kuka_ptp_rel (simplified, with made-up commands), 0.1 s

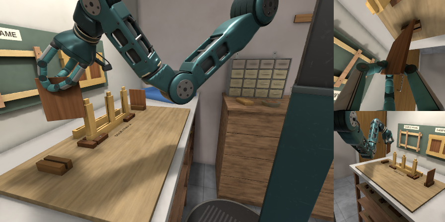R joints -64 44 100 -46 -104 -94, 412 488 1057, 35 56 -75, -83 56 3, 0, tips 0 -12 151, 5 3 151, -5 3 151. Torso joints 628. Base. Camera -72 597 1118, 61 -72 -32, -76 -65 -1

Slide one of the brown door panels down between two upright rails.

PTP_REL {A1 2.30, A2 -0.07, A3 2.87, A4 4.48, A5 -0.08, A6 -4.25}
GRIP(28.9)
